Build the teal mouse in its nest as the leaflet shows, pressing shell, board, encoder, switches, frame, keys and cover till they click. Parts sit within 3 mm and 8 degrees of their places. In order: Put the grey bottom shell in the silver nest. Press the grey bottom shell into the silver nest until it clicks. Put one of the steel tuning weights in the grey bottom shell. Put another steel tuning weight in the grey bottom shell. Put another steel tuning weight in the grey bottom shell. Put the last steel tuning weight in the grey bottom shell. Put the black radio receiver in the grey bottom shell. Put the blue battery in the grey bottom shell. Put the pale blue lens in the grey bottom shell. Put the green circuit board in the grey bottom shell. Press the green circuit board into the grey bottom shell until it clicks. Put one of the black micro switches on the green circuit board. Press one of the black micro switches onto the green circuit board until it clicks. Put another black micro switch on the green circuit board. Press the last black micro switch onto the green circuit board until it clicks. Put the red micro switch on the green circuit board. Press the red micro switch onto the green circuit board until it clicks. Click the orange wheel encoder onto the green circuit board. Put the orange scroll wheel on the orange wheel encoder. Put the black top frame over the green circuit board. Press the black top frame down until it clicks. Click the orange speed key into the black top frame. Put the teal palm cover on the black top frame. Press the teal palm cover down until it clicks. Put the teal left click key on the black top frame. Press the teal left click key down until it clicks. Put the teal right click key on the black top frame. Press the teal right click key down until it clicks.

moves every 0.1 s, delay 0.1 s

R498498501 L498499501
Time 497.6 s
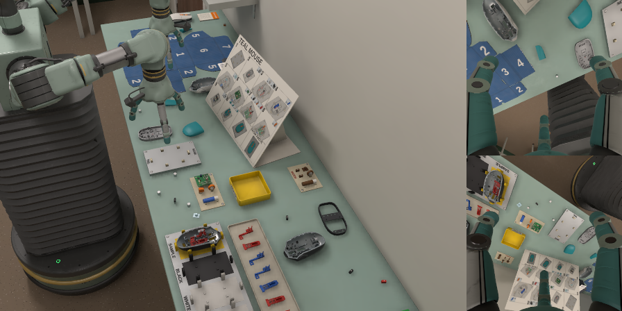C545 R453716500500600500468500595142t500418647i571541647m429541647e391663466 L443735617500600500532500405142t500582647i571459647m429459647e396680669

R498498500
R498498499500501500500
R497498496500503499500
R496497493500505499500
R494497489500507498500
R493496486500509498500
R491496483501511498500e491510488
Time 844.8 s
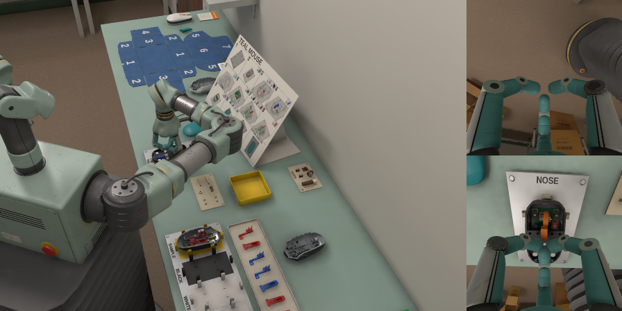C545 R450784543501600500484500401000t500489633i507508633m498501627e499722492 L327764545500600500593499462014t500515632i513492632m487493633e267703508

Rt500505496i495493495m500500501
Rt500510492i489490490m505496496
Rt500507495i493492494m502499499
Rt500505496i495494495m499500500
Rt500499497i501498497m493504502
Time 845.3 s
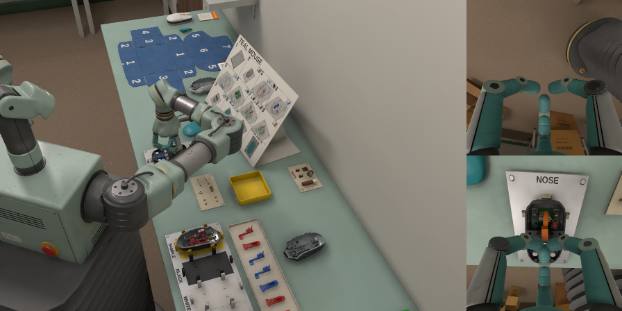C545 R450784543501600500484500401000t500490635i508508635m498502630e499722492 L327764545500600500593499462014t500515632i513492632m487493633e266703508

Rt500493498i507501498m488507503
Rt500493499i508502498m487507503
Rt500494500
hold
hold
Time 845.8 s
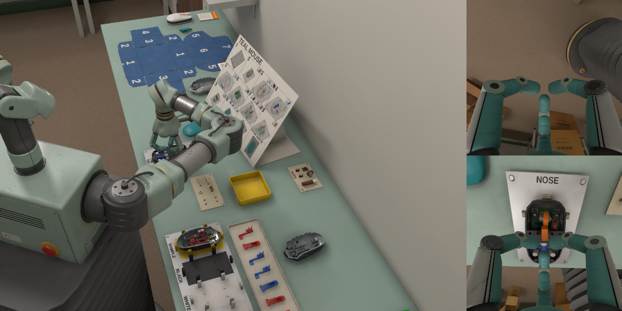C545 R450784543501600500484500401018t500482633i515509632m486508632e499722492 L327764545500600500593499462014t500515632i513492632m487493633e267703508

hold
R502499499500499500500
R504500499500497500500
R505501499500496501500
R505503499500496501500
R504503499
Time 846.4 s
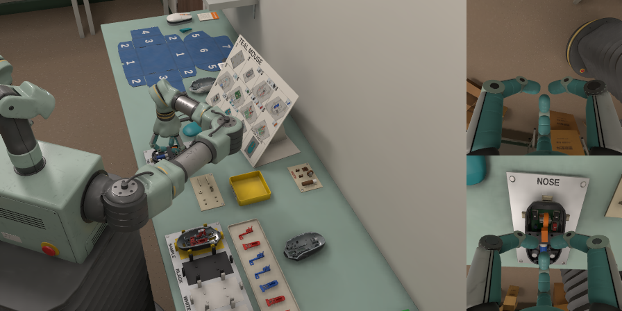C545 R451785543500600500487500401021t500482633i516510633m484509633e499722491 L327764545500600500593499462014t500515632i513492632m487493633e267703508

hold
R502501499
R501500499
hold
hold
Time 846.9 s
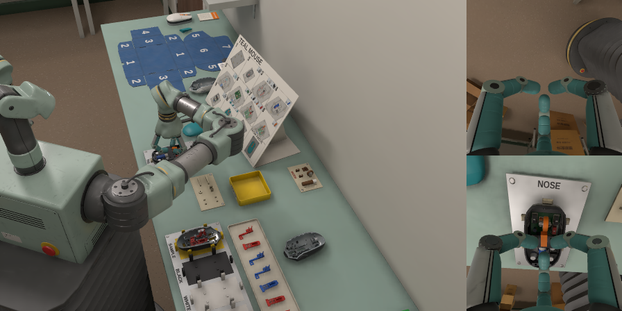C545 R451786543500600500489500401021t500482633i516510633m484509633e500723491 L327764545500600500593499462014t500515632i513492632m487493633e267703508

Rt500502500i499499500m502499500
Rt500505500i496497500m504498500
Rt500505500m504498500
Rt500504500i496497500m505498500
Rt500500499i498499499m502499499
Rt500502498i496498497m504498497
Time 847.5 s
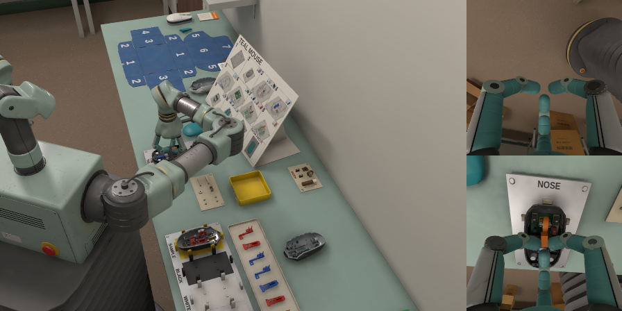C545 R452786543500600500489500401011t500487632i512507633m489507633e500723491 L327764545500600500593499462014t500515632i513492632m487493633e266703508

hold
R500498499i498498498
R500497498i498498499m501499500
R499496498
R498496497i499497499
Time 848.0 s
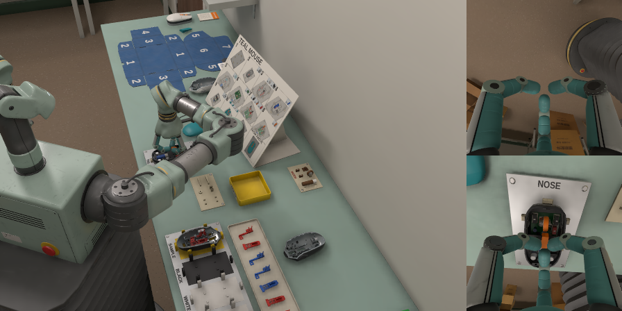C545 R451786543500600500489500401008t500487632i511507632m492505630e499723491 L327764545500600500593499462014t500515632i513492632m487493633e266703508

R498497497i498497499
hold
hold
hold
hold
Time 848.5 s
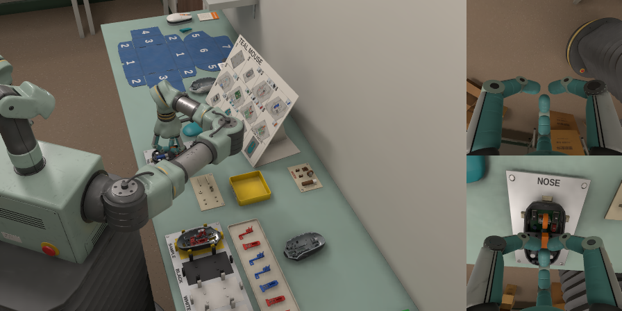C545 R451785542500600500489500401008t500487632i511507632m492505630e499723491 L327764545500600500593499462014t500515632i513492632m487493633e266703508

R501499500498502501500
R501500501497504502500
R501501501
hold
R500502499
R500502499t500503499i499496498m501500500
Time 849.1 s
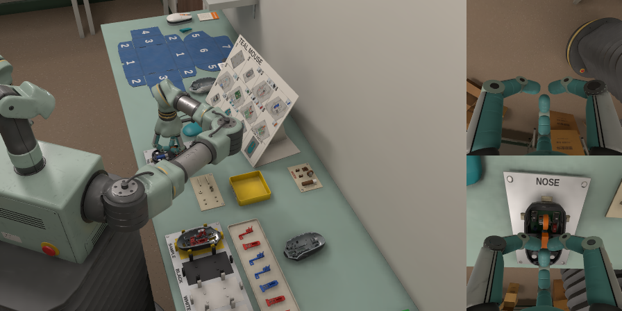C545 R451785543498600497485497401008t500487632i511507632m492505630e499723492 L327764545500600500593499462014t500515632i513492632m487493633e267703508

R500503499
hold
hold
R501500499
hold
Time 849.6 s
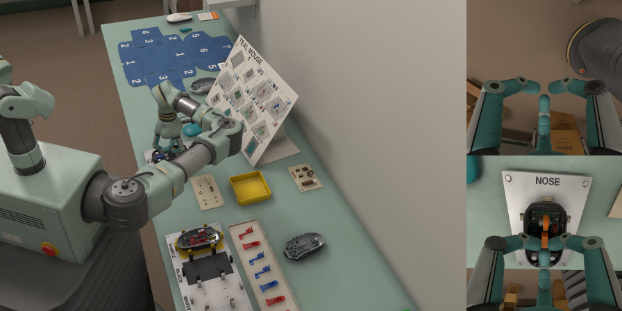C545 R451787543498600497485497401007t500487632i511507632m493505630e498724492 L327764545500600500593499462014t500515632i513492632m487493633e267703508

hold
hold
R501499499500504500500
R501499499500507500500
hold
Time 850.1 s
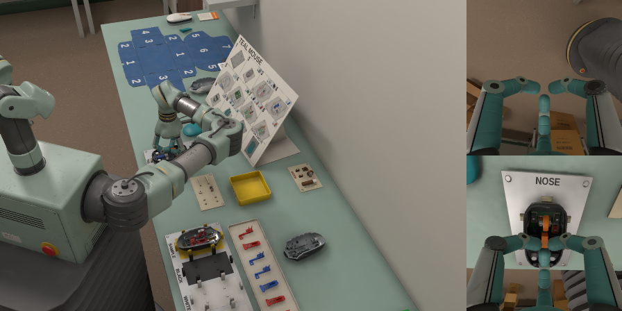C545 R451787543498600497484497401007t500488632i511507632m493505630e499724492 L327764545500600500593499462014t500515632i513492632m487493633e267703508

hold
hold
hold
Rt500501499i498497499
Rt500501500i499499500
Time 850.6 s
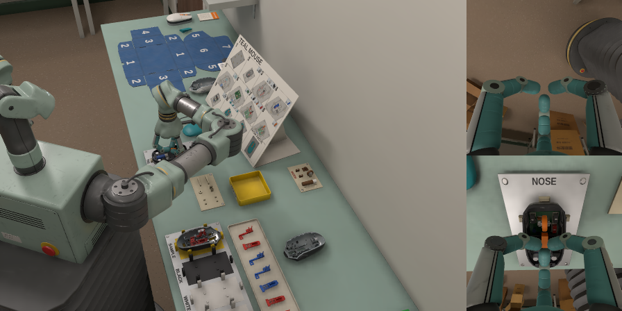C545 R451787543498600497479497402007t500487632i511507632m493505630e499724492 L327764545500600500593499462014t500515632i513492632m487493633e267703508

Rt500499500i501500500m499500500
Rt500498500i502501500m498501500
Rt500497500i503502500m497502500
hold
Rt500498500i501500500m496502501
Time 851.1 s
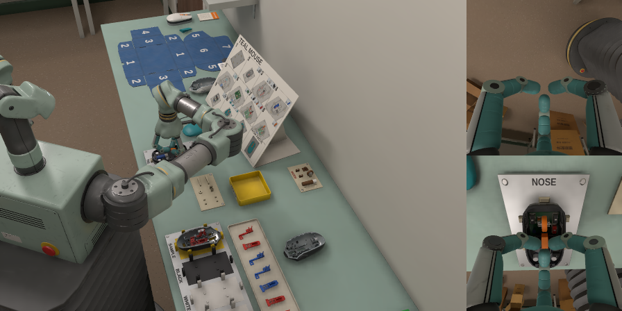C545 R451787543498600497479497402012t500485632i513508632m491506630e499724492 L327764545500600500593499462014t500515632i513492632m487493633e267703508

hold
Rm497501502
R503495499502500499500m498501501
R505491500504500498500
R506488500
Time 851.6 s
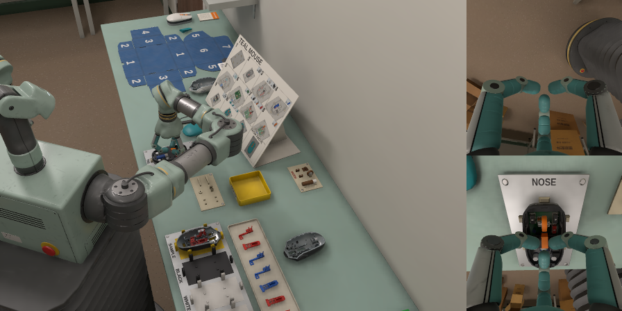C545 R451786543499600499479498402016t500484632i514508632m486508632e499724491 L327764545500600500593499462014t500515632i513492632m487493633e267703508

R504488499
R502491499
hold
hold
hold
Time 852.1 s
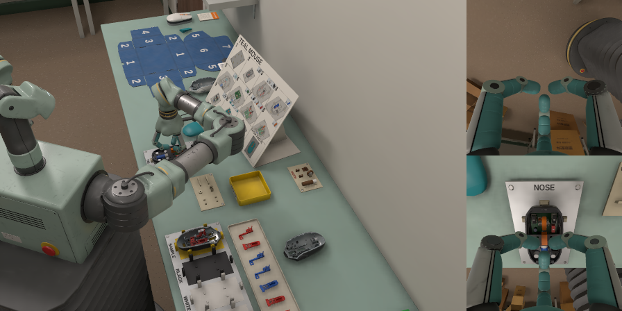C545 R452783543500600500479500402016t500484632i514508632m486508632e500722491 L327764545500600500593499462014t500515632i513492632m487493633e266703508

hold
Rt500505500i496497500m504498500
hold
Ri496498500
Rt500499500i499500500m501500500
Rt500505497i493496495m507496495
Rt500502500i498499500m502499500
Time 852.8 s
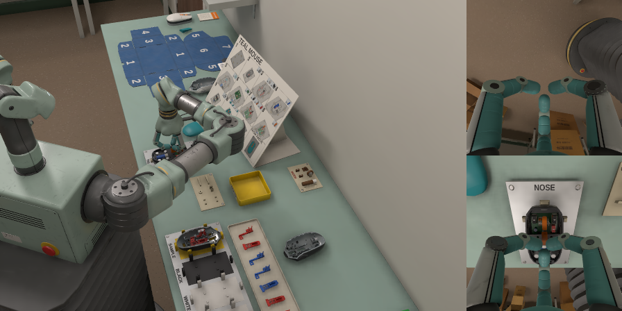C545 R452783543500600500479500402008t500488632i510506632m490506632e500722491 L327764545500600500593499462014t500515632i513492632m487493633e266703508

Rt500505497i493496495m507496495
Rt500500502i501501502m499500503
R501499498500500499500t500504498i494497496m506497497
R501501498t500498502i502501502m498501502
R500502498t500499501i501501501
R500503499
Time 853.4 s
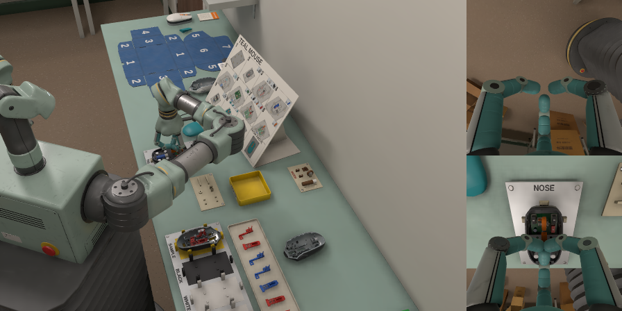C545 R452783543501600500479500402002t500490632i508504632m492504632e500722491 L327764545500600500593499462014t500515632i513492632m487493633e266703508

R500503499
R501502499
R501502499
R501503498
R501503498
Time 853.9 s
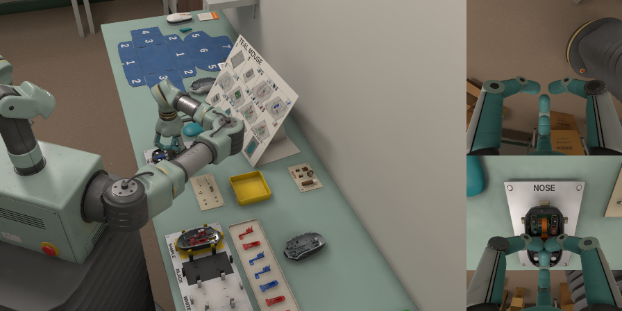C545 R452785543501600500479501402003t500490632i508505632m492505632e500723491 L327764545500600500593499462014t500515632i513492632m487493633e266703508

R501504498m500500501
R501504499
Rm500500502
R501501499
R501498498
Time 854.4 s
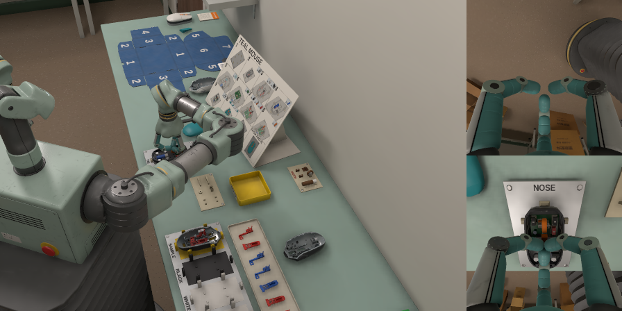C545 R452785543501600501479501402003t500490632i508505632m492504631e500723491 L327764544501600500593499462014t500515632i513492632m487493633e267703508

R501496498i500500501m499501503
hold
hold
hold
R500498499m499501501
hold
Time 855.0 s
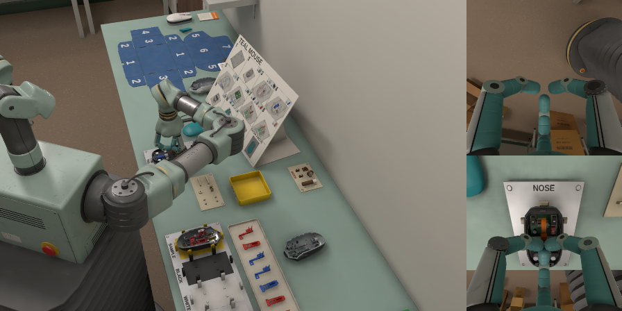C545 R452784543501600500479500402003t500490633i508505633m492505634e500722491 L327764545500600500593499462014t500515632i513492632m487493633e267703508

R500498499t500496500i503502499m495503500
R500495499t500488500i511506500m489506499
R500491499t500480500i517510500m483510499
R499483499t500480504i522513508m479512507
R497476500t500479512i523513514m477513514
R489474502t500476513i524514512m476514512
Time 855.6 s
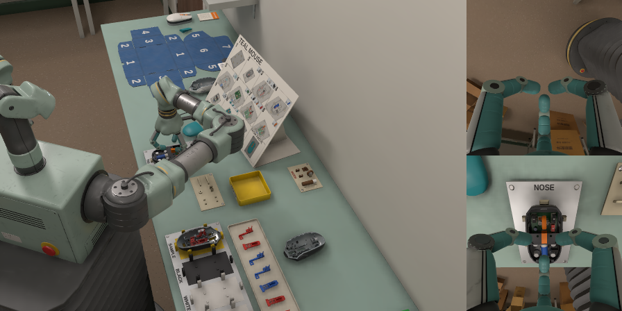C545 R452780543501600500479501402055t500466638i531518640m469518641e500720492 L327764545500600500593499462014t500515632i513492632m487493633e266703508

R478477504t500477508i519511506m481511506
R463484508t500485503
R451491511
R446496512
R449498511500499500500t500499500
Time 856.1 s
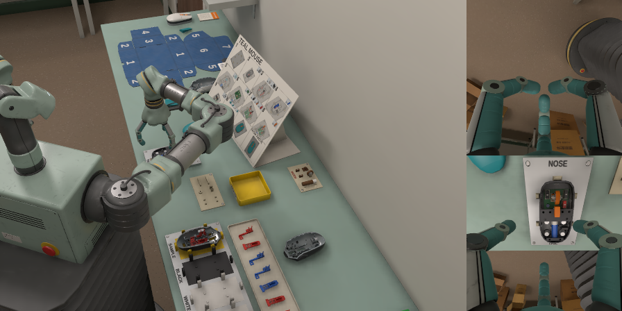C545 R440774547501600500479500402099t500443647i550529647m450529647e492716497 L327764545500600500593499462014t500515632i513492632m487493633e266703508

R461499508t500499500
R473499505
R486499502
hold
hold
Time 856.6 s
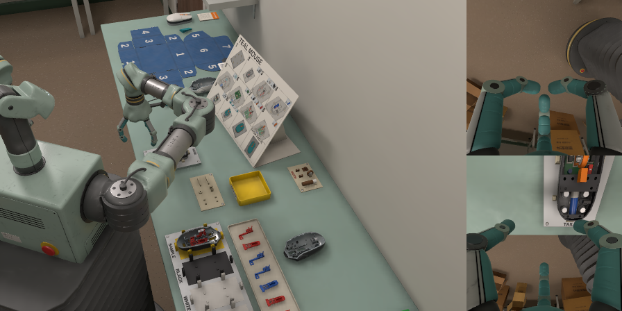C545 R426774550501600500480500402100t500442647i550529646m450529647e479716504 L327764545500600500593499462014t500515632i513492632m487493633e267703508

hold
hold
B502504495
B505510486
B509517474
B513524465
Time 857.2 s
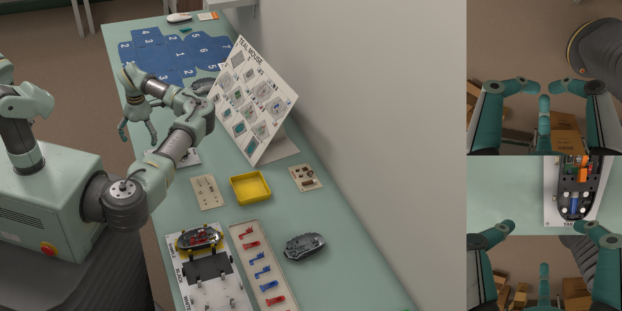C545 R427774550501600500478501402100t500442647i550529646m450529647e479716504 L328763546500600500592500461014t500515632i513492632m487493633e267703512

B517531455
B520536447
B524541439
B527546432
B529549426
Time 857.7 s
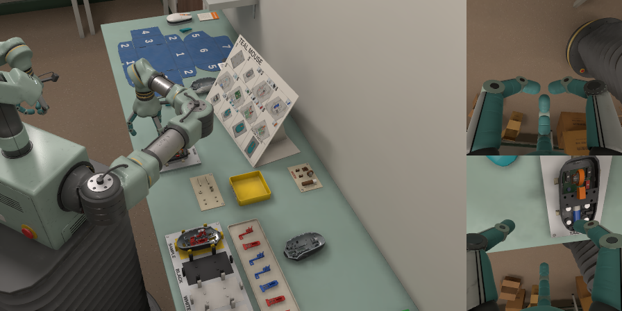C545 R436774557501600500460500409100t500442647i550529646m450529647e478716501 L338763573500600500582499443014t500515632i513492632m487493633e273703556

B530551423
B532553420
B533555418
B532554418
B532553420
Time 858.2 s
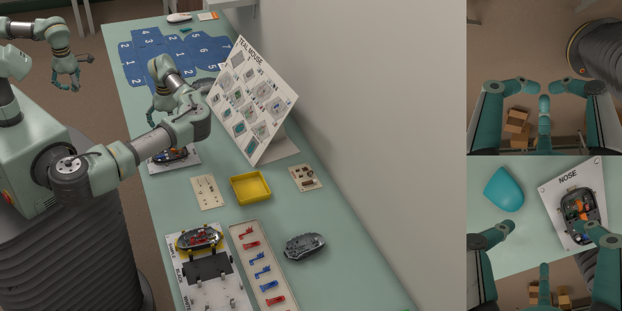C545 R452774564501600500435500424100t500442647i550529646m450529647e476716497 L363764607500600500562499422014t500515632i513492632m487493633e296702610

B531552423
B529549426
B526545431
B524541438
B521536447
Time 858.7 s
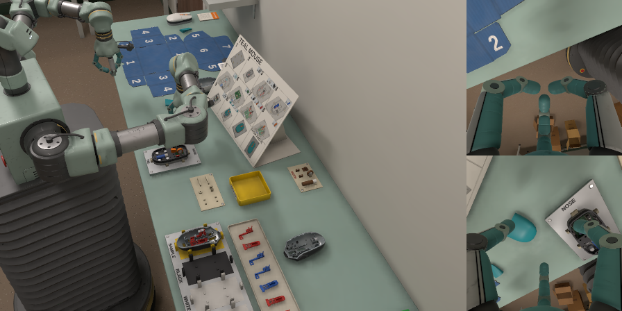C545 R468775566501600499417500445100t500442647i550529646m450529647e473716495 L394764631500600499539499408014t500515632i513492632m487493633e329702651

B517531455
B513524464
B509518474
B505510485
hold
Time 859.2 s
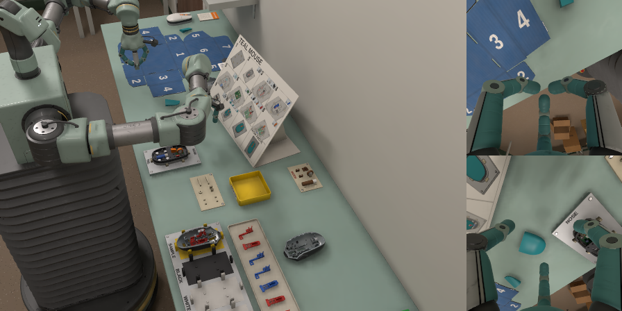C545 R476775565501600499410500457100t500442647i550529646m450529647e472716494 L412764640500600499526499403014t500515632i513492632m487493633e347702666

hold
hold
hold
hold
hold
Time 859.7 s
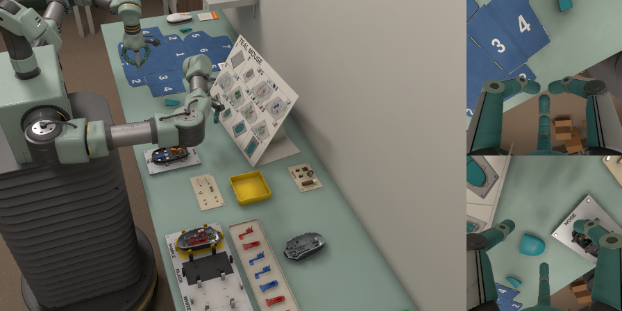C545 R476774564501600499410500457100t500442647i550529646m450529647e472716494 L412763639500600500526500403014t500515632i513492632m487493633e347703666

hold
hold
R495498503500499500500 L499498498
R490499510501497499500
R481499522501495499500
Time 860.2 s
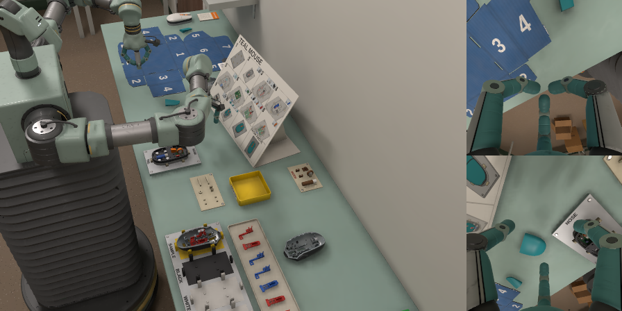C545 R476774565501600499410500457100t500442647i550529646m450529647e471716495 L412764640500600500526500403014t500515632i513492632m487493633e347703666

R473499532502493498500
R466499539502491498500
R465499540502490498500
R471501533502492498500
R479504523501494499500
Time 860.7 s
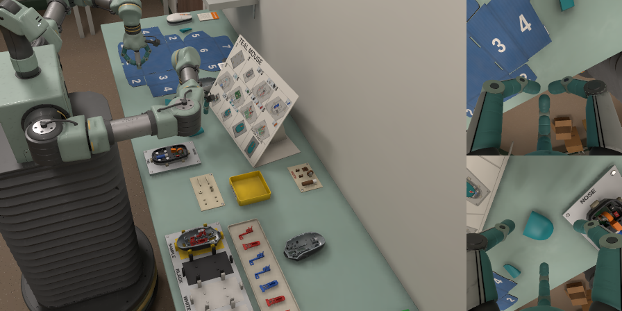C545 R465775579503600502415503447100t500442647i550529646m450529647e467716509 L412764640500600499526499403014t500515632i513492632m487493633e347703666

R488508512
R494509504
R498507500
hold
hold
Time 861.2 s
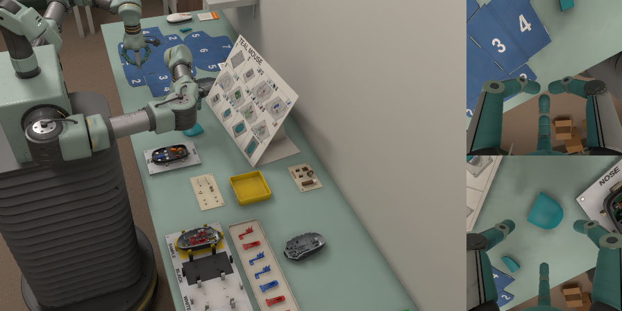C545 R461778584503600502417504444100t500442647i550529646m450529647e465718512 L412764640500600499526499403014t500515632i513492632m487493633e347703666

hold
hold
Rt500507500i502501500m519489500
Rm521488500
Rt500506500m519489500
hold
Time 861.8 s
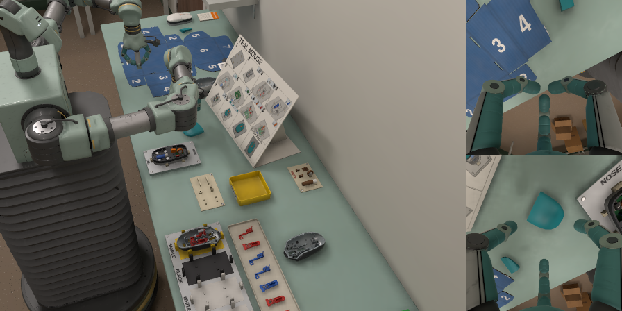C545 R461778584503600502417504444085t500448647i551530647m466520647e465718512 L412764640500600499526499403014t500515632i513492632m487493633e347703666

hold
hold
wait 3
R501500498501499499500
R503502497
R506506496
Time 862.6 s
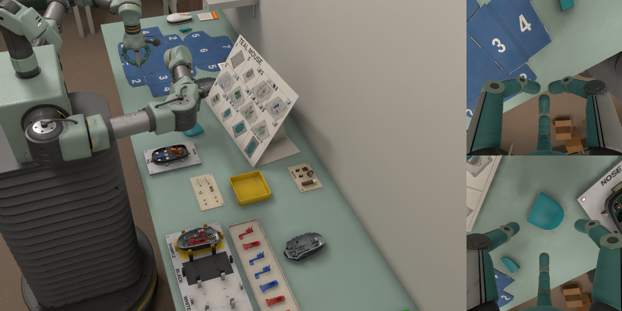C545 R461778584504600503418505443079t500449647i552530646m472516647e465718512 L412764640500600499526499403014t500515632i513492632m487493633e347703666

R508510496500499500500
R507515496500499500500
R505519497
R502522498
R500523498
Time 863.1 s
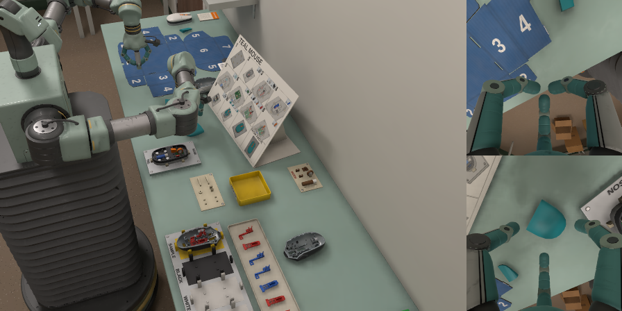C545 R464785583504600503418505442079t500449647i552530646m472516647e466722510 L412764640500600499526499403014t500515632i513492632m487493633e347703666

R499520499
R499517499
R499512499
R499508499
hold
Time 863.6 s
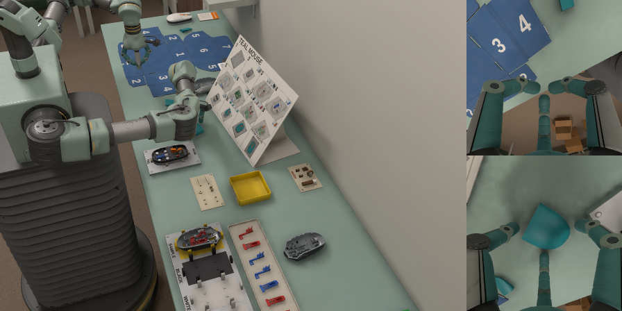C545 R464792583504600503418505442079t500449647i552530646m472516647e465727511 L412764640500600499526499403014t500515632i513492632m487493633e347703666

hold
hold
Rt500511500i490495500m508495500
Ri485492500m515492499
Ri488493500m513493500
Rt500504500i492495500m509495499
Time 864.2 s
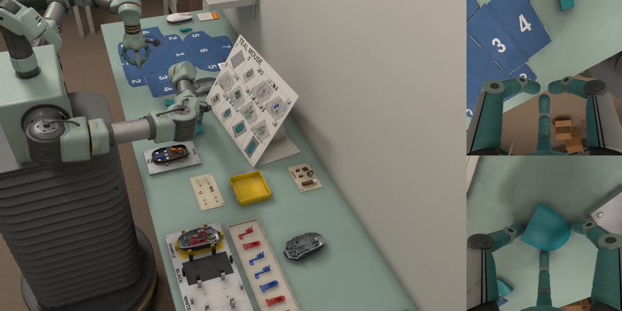C545 R464792583504600503418505442064t500457647i545526646m478513647e465727511 L412764640500600499526499403014t500515632i513492632m487493633e347703666

Rt500506499
Rt500509498
Rt500512497
hold
Rt500502500
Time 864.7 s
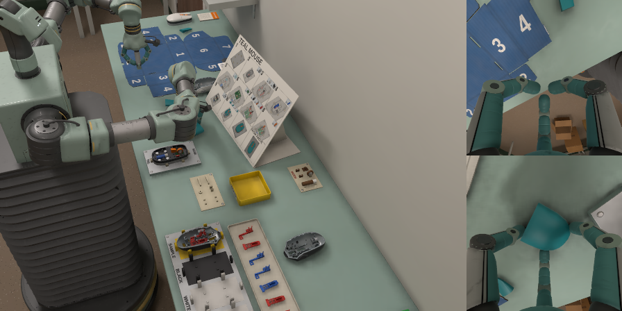C545 R464792583504600503419505442061t500459646i544526647m481512648e465727511 L412764640500600499526499403014t500515632i513492632m487493633e347703666

Rt500503501
Rt500504501
Rt500507500
Rt500509498
Rt500511496
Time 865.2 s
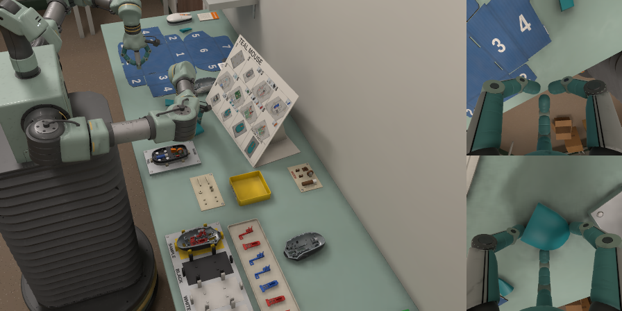C545 R464792583504600503418505442061t500458648i544525647m480512648e465727511 L412764640500600499526499403014t500515632i513492632m487493633e347703666

R500498498
R500495498
R498488495
R496478491500501499500e504491494
R490470483500503500500t500500501
